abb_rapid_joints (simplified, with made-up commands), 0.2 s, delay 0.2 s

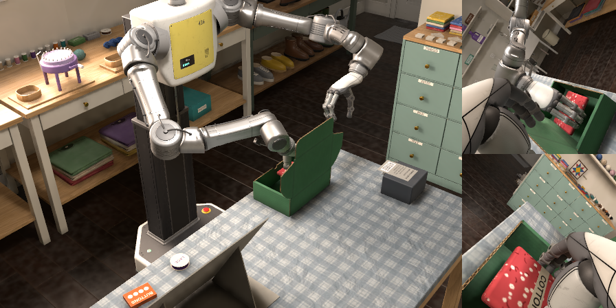R joints 51 36 -56 95 76 -57 -36, 646 -36 946, 13 3 -99, 1 100 3, 86, tips 10 0 134, 25 102 136, 7 102 135, -11 103 131. L joints 65 46 -46 85 111 -75 -75, 699 123 1125, 22 -22 -95, 41 91 -11, 60, tips 12 -13 134, 25 -89 136, 6 -89 136, -11 -89 131. Torso joints 847. Base. Camera 1545 -1327 2059, -57 61 -55, 74 67 -4
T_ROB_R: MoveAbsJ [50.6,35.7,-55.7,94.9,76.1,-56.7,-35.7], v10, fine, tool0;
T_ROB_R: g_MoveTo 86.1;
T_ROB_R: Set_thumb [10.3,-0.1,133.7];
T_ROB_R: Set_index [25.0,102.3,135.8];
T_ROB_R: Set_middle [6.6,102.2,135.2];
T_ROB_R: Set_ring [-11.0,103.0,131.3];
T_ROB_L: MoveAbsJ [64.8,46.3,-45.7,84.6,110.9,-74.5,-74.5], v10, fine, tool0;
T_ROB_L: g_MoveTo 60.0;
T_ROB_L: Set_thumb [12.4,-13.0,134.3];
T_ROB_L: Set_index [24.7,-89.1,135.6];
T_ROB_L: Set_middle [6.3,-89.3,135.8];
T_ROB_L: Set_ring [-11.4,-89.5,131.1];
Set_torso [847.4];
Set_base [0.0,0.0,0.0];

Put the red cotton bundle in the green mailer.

T_ROB_R: MoveAbsJ [48.4,32.8,-57.0,88.6,75.6,-53.5,-41.3], v150, fine, tool0;
T_ROB_R: g_MoveTo 71.3;
T_ROB_R: Set_thumb [6.3,8.0,133.7];
T_ROB_R: Set_index [24.9,98.6,136.0];
T_ROB_R: Set_middle [6.5,99.2,135.3];
T_ROB_R: Set_ring [-11.0,102.2,131.5];
T_ROB_L: g_MoveTo 60.2;
T_ROB_L: Set_thumb [12.1,-12.6,134.2];
T_ROB_L: Set_index [24.7,-89.1,135.5];
T_ROB_L: Set_middle [6.3,-89.4,135.8];
T_ROB_L: Set_ring [-11.4,-89.4,131.1];
